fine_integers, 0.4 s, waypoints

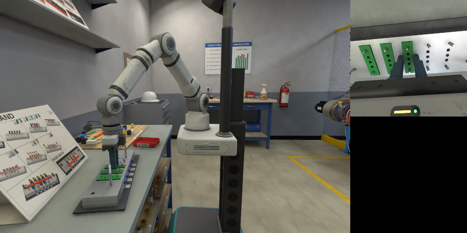R 379 475 52, 0 0 -100, 18 -98 0, 21. Base. Camera 89 1102 347, 9 -98 -18, -100 -9 -2
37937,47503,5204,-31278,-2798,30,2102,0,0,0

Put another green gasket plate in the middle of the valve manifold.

37944,47510,5082,-31278,-2799,24,3602,-5,-1,-1
